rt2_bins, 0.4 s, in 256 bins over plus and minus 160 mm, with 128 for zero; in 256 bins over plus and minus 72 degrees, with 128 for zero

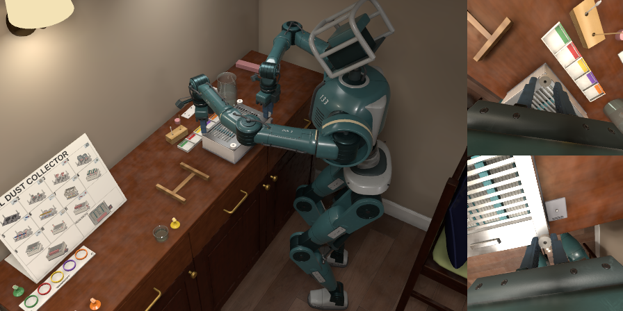R 334 -152 94, 0 0 -100, -46 -89 0, 22. L 573 -11 113, 0 0 -100, 18 -98 0, 34. Base. Camera 169 1394 1359, 15 -70 -70, -99 -17 -4

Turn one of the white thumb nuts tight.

0 128 128 128 128 128 128 254 128 128 116 128 127 128 177 128 128 128
